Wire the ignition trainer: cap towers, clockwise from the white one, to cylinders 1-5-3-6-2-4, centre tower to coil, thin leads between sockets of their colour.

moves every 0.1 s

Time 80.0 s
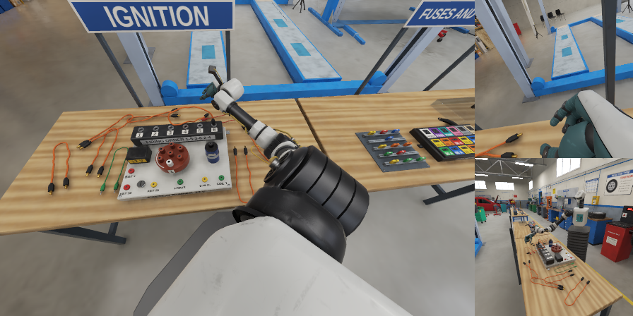C556 R460622425421560509513503599017t515524624i515569626m506544574r490541566l478539560e539607329 E448555

hold
hold
hold
R500500499500499493500
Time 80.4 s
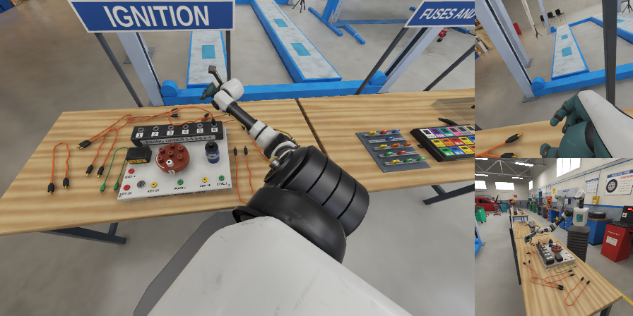C556 R460622424421560509513503599017t515524624i515569626m506544574r490541566l478539560e539607329 E448555

R499504500499499484500
R497507500498498477500
R496509500498497472500
R496510500498497468500
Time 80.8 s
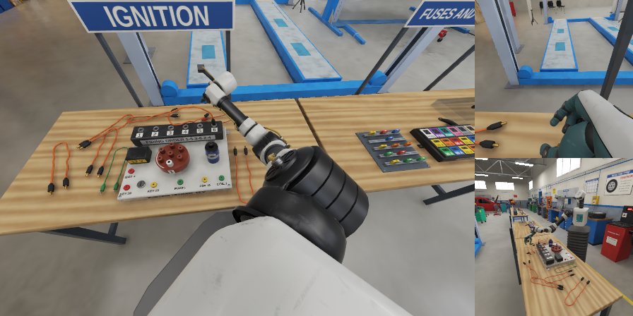C556 R460626425442582505511501599017t515524624i515569626m506544574r490541566l478539560e527607330 E448555

R497512500498497467500
R496514500498498468500
R496515499498498470500
R496515498499498476500
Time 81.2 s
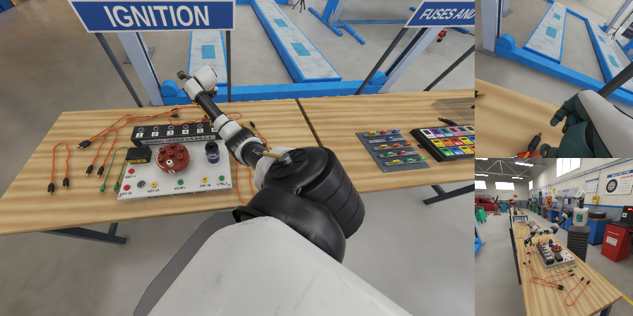C556 R460633425485599501508501600017t515524624i515569626m506544574r490541566l478539560e504602331 E448555

R498515498500498483500
R500515499500499491500
R500514499
R501509499
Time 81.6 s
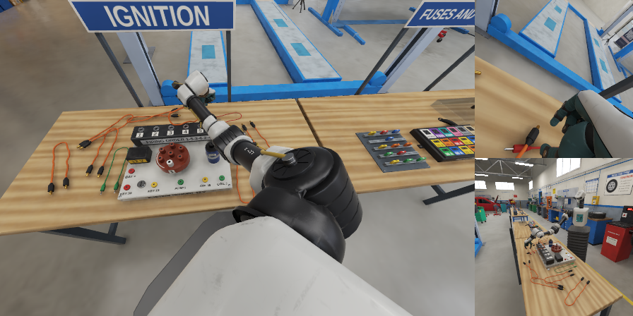C556 R460639425501600500506500600017t515524624i515569626m506544574r490541566l478539560e497600330 E448555

hold
R500498498
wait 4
R500498498
hold
hold
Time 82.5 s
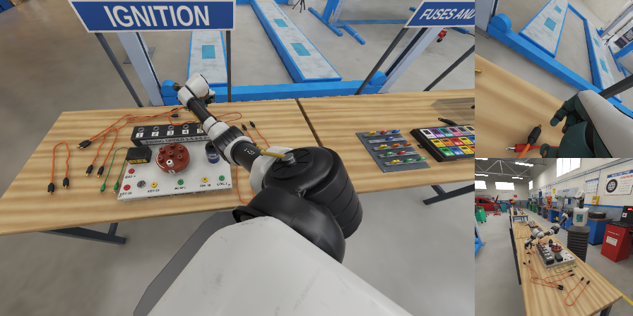C556 R460641425500600500506500600017t515524624i515569626m506544574r490541566l478539560e497601329 E448555

R498496498500492497500
R497494498500484494500
R496491498501477492500
R496490498501472490500
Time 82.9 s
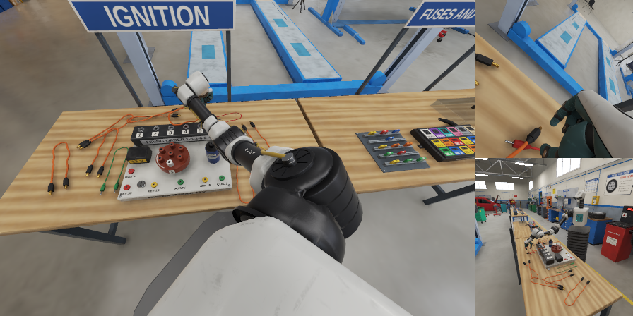C556 R459640425508600501485500599017t515524624i515569626m506544574r490541566l478539560e498601330 E448555

R496490498501469489500
R495490498501467488500
R495492497501467488500
R496495496501467488500
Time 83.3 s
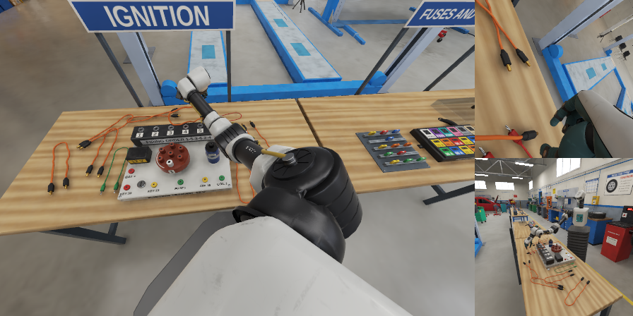C556 R457637425524596511437506578017t515524624i515569626m506544574r490541566l478539560e499599331 E448555

R497499497501467488500
R499504497501467488500
R500506497500468489500
R501507497500470490500
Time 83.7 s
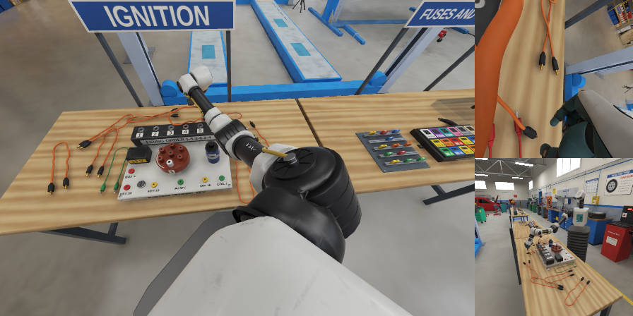C556 R457639425531591526411519541017t515524624i515569626m506544574r490541566l478539560e499597333 E448555

R501506498501475491500
R501507498501482493500
R501510498500490496500
R501513499
